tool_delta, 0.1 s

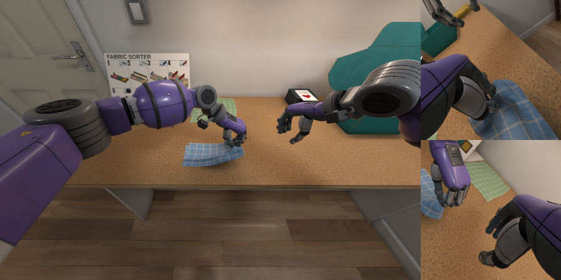R 240 302 314, -1 100 1, -34 -1 94, 32, tips 15 23 124, 21 71 125, 4 70 125, -13 71 122. L 87 396 358, 4 100 0, -100 4 0, 0, tips 16 -42 122, 21 -57 125, 4 -57 125, -12 -53 122. Base. Head 0 46. Camera 464, 0 72 70, 100 0 0

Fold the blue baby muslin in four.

R500500500t500499500i500500500m500499500 L499507474506500498499t500493498i500506498m500503499r500500500 B500500500 E500501
